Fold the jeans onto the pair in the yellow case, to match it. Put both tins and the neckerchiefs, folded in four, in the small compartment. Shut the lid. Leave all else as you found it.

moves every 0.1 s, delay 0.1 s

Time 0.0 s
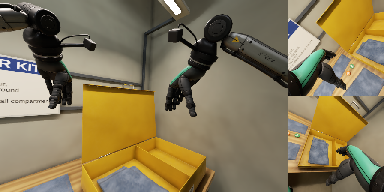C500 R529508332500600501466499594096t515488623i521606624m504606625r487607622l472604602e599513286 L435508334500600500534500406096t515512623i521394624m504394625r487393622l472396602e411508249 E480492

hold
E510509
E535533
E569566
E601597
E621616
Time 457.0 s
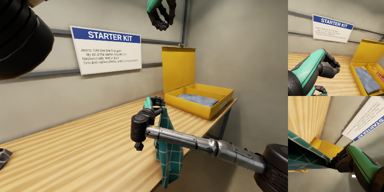C521 R522554363581516556446485583000t515542624i525550626m505549626r487547622l472549610e573556283 L521470363550561561574507433000t514461624i521447627m504447625r487446622l472444610e454489281 E510512

R505485498509498514500 L471502500502503498500t501506500i500490500m500494500r500494500l500494500
R506484498509499515500 L473503500503503498500t501503500i500496499m500497500r500497500l500497500
R506484498509499515500 L473504499503503497500t500504500i500497499m500495500r500495500l500495500
R505484498509498514500 L472505499502503497500t500503500i500498499
R506483498509498514500 L471504498502503498500t500503500m500496500r500496500l500496500
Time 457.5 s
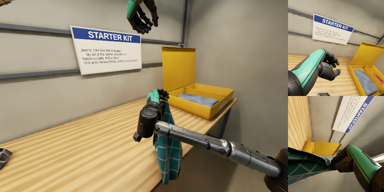C521 R524546362573528563451458576000t515542624i525550626m505549626r487547622l472549610e578558281 L506471363556555562570507429013t515467624i522439625m504439625r487439622l472437610e432492282 E510512

R506482498509498515500 L472504496503502498500t500503501i499497500m500496500r500496500l500496500
R506483497509498515500e508501497 L473504495503502497500e467508495
R506482497509499514500 L474505495502503497500t500503500i500497500m500497500r500497500l500497500e468510493
R506481497508499514500 L473506494502503497500t500502500e468513493
R506482497507499513500 L472508493502503496500t500502500i500498500m500498500r500498500l500498500e467516493
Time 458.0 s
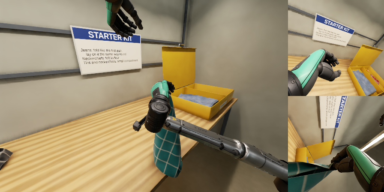C521 R527537361562536570463434566000t515543624i525550626m505549626r487547622l472549610e582559279 L492474360562549562567507426022t515471624i521435625m504435625r487434622l472432610e414498280 E510512

R507480497506499513500 L471509492502503495500
R507479496506499513500 L470511491502503495500t500502500i500498500m500498500r500498500l500498500
R507479495506500513500 L470514491501503496500
R507479495507500513500 L470516492501503496500t500503500i500498500m500498500r500498500l500498500
R507479496507499513500m500493496 L470516492502503495500i500498500
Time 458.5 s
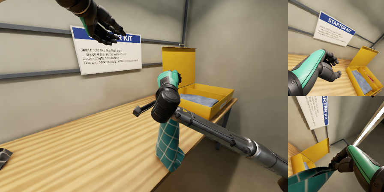C521 R530526359551541576480420557000t515543624i525550626m505548626r487547622l472549610e583560279 L476480356569541560564504423027t514474624i521432625m504432625r487432622l472430610e396510274 E510512

R508478496506499513500 L470517492502503495500t501502500i500498500m500498500r500498500l500498500
R508476494506499513500e503496500 L472518492502503496500
R507476494506499513500 L474518491502503496500t500502500i500498500m500498500r500498500l500497500
R508476494507500513500 L477518492501502495500t500502500r500498500
R507477494507500513500 L480518493501502495500t500503500i500497500m500498500r500497500l500498500
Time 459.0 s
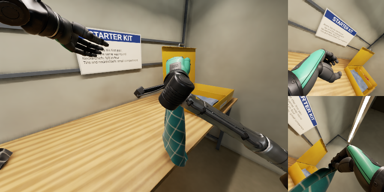C521 R534514357539543581500412547000t515543624i525550626m504548626r487547622l472549610e584559278 L462490352575532558561502420032t515477624i521430625m504430625r487429622l472426610e383524265 E510512

R507477494506499513500 L483518494502503495500i500498500r500498500
R507476494505499512500 L485517495502503496500
R506475495501499508500 L488516496501503497500
R506475495496499504500e497483504 L491515496501502497500
R506474495493498503500e497479504 L492516495502502497500
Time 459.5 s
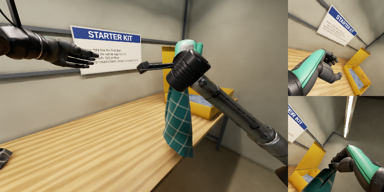C521 R537502354529546584515411544000t515543624i525550626m504548626r487547622l472549610e582555280 L455499349580524555557500418036t515479624i521428625m504428625r487427622l472426610e377534255 E510512

R506474494492498503500e495478505 L492516495502502498500
R505473494493498502500 L493515495501502498500
R505473494493498502500 L494516495501502498500
R505472494493498502500 L494515495501502498500
R505472493493498502500 L495515494501502498500
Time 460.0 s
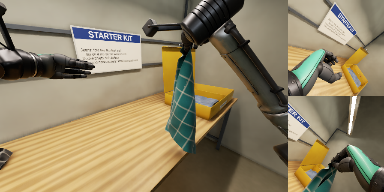C521 R539488351524559577517419556000t515543624i525550626m504548626r487547622l472549610e579543282 L451507346583519553554500416036t515479624i521428625m504428625r487427622l472426610e374541247 E510512

R505471493493498502500e498470499 L496515494501502498500
R505471493493498502500e501464496 L497516494502502498500
R505471493493498503500e501464494 L499516495502502497500
R504473493493498503500e500466492 L500515495501502497500e499511489
R503483495e501476494 L500509497
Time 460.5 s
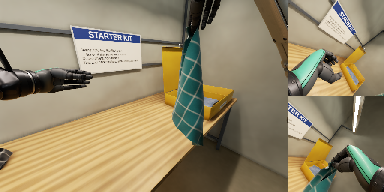C521 R542473347518570569518428567000t515543624i525550626m504549626r487547622l472549610e578525280 L450515344585514550551500414036t515479624i521428625m504428625r487427622l472426610e373547239 E510512

hold
R501499500500500500500
hold
hold
L500499499
